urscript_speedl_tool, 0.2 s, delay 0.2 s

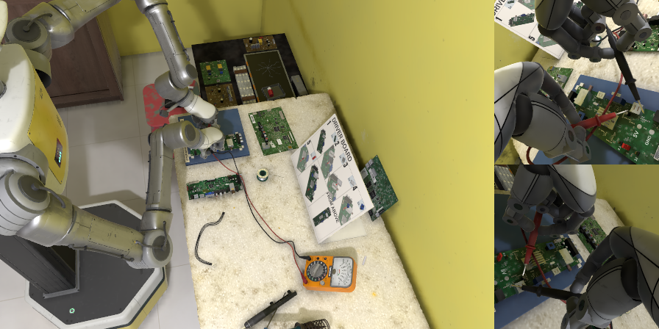R -87 1194 826, 7 100 -2, 73 -3 68, 0, tips 17 36 122, 20 55 124, 7 48 68, -11 47 60. L -108 1204 932, 9 99 13, -95 4 32, 0, tips 18 -43 122, 19 -63 123, 7 -48 68, -11 -46 60. Base. Camera 1279, 2 84 54, 100 -3 0

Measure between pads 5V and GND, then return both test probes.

speedl(in_tool([-0.146, -0.023, 0.001, -0.18, 0.17, 0.68]), a=5) # right
rq_move(255) # right
set_thumb([0.000, 0.000, 0.000]) # right
set_index([0.000, 0.000, 0.000]) # right
set_middle([0.000, 0.000, 0.000]) # right
set_ring([0.000, 0.000, 0.000]) # right
speedl(in_tool([0.054, -0.091, -0.010, 0.04, 0.12, -0.40]), a=5) # left
rq_move(255) # left
set_thumb([0.000, 0.000, 0.000]) # left
set_index([0.000, 0.000, 0.000]) # left
set_middle([0.000, 0.000, 0.000]) # left
set_ring([0.000, 0.000, 0.000]) # left
set_base([0.000, 0.000, 0.00])
